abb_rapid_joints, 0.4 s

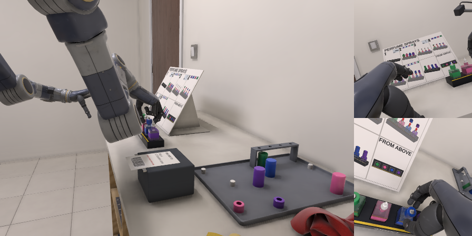R joints 2 28 -38 89 -22 -104 89, 516 -124 923, 14 6 -99, 52 -86 2, 28, tips 15 25 124, 24 68 125, 6 69 125, -10 41 64, -22 39 59. L joints 16 43 25 35 65 -91 -84, 604 200 929, 16 -73 -66, -57 48 -66, 96, tips 15 12 123, 21 -106 124, 4 -106 125, -13 -107 122, -28 -104 102. Torso joints 654. Base. Camera -263 -584 1149, 89 39 -24, 41 -91 1
T_ROB_R: MoveAbsJ [2.1,27.5,-38.4,89.2,-22.5,-103.9,88.9], vmax, fine, tool0;
T_ROB_R: g_MoveTo 28.1;
T_ROB_R: Set_thumb [14.9,25.4,124.2];
T_ROB_R: Set_index [23.6,68.4,125.2];
T_ROB_R: Set_middle [6.2,68.6,125.3];
T_ROB_R: Set_ring [-9.9,41.4,64.3];
T_ROB_R: Set_little [-21.6,39.2,58.7];
T_ROB_L: MoveAbsJ [16.2,42.8,25.2,35.2,64.8,-90.7,-84.2], vmax, fine, tool0;
T_ROB_L: g_MoveTo 96.0;
T_ROB_L: Set_thumb [15.1,12.0,123.1];
T_ROB_L: Set_index [21.1,-105.7,124.2];
T_ROB_L: Set_middle [4.0,-106.2,125.3];
T_ROB_L: Set_ring [-12.5,-106.9,121.5];
T_ROB_L: Set_little [-28.1,-104.4,102.2];
Set_torso [654.4];
Set_base [0.0,0.0,0.0];

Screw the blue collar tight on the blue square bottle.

T_ROB_R: MoveAbsJ [22.7,19.5,-43.6,100.5,-2.6,-80.0,32.1], vmax, fine, tool0;
T_ROB_R: g_MoveTo 27.7;
T_ROB_R: Set_thumb [15.1,25.8,124.2];
T_ROB_R: Set_middle [6.1,69.3,125.3];
T_ROB_R: Set_ring [-9.9,40.4,65.3];
T_ROB_R: Set_little [-21.3,39.3,58.9];
T_ROB_L: MoveAbsJ [16.2,42.9,25.2,35.0,64.8,-90.6,-84.3], vmax, fine, tool0;
Set_base [0.0,0.1,0.0];
